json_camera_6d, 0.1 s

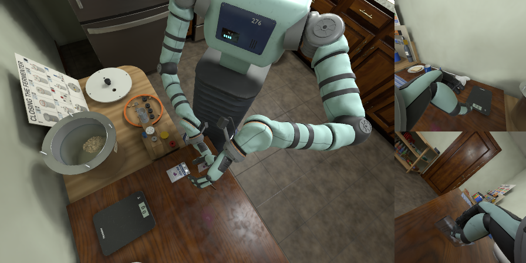R 45 139 810, 9 71 70, 51 57 -64, 4, tips 13 29 104, 18 45 106, 3 45 105. L -9 110 510, -75 15 65, 20 -88 44, 32, tips 13 -17 105, 18 -61 105, 3 -62 105. Base. Camera 868, 7 -44 -90
{"right": {"position": [0.045, 0.139, 0.810], "rotation": [0.856, -0.416, 0.308, 0.509, 0.570, -0.645], "gripper": 0.004, "thumb": [0.013, 0.029, 0.104], "index": [0.018, 0.045, 0.106], "middle": [0.003, 0.045, 0.105]}, "left": {"position": [-0.009, 0.110, 0.510], "rotation": [-0.635, -0.458, -0.622, 0.200, -0.876, 0.440], "gripper": 0.032, "thumb": [0.013, -0.017, 0.105], "index": [0.018, -0.061, 0.105], "middle": [0.003, -0.062, 0.105]}, "base": [0.000, 0.000, 0.000]}

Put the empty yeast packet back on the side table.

{"right": {"position": [0.044, 0.148, 0.829], "rotation": [0.855, -0.418, 0.307, 0.510, 0.568, -0.646], "gripper": 0.000, "thumb": [0.015, 0.041, 0.100], "index": [0.017, 0.036, 0.103], "middle": [0.004, 0.040, 0.102]}, "left": {"position": [-0.010, 0.110, 0.510], "rotation": [-0.636, -0.458, -0.621, 0.200, -0.875, 0.440], "gripper": 0.032, "thumb": [0.013, -0.017, 0.105], "index": [0.018, -0.061, 0.106], "middle": [0.003, -0.062, 0.105]}, "base": [0.000, 0.000, 0.000]}
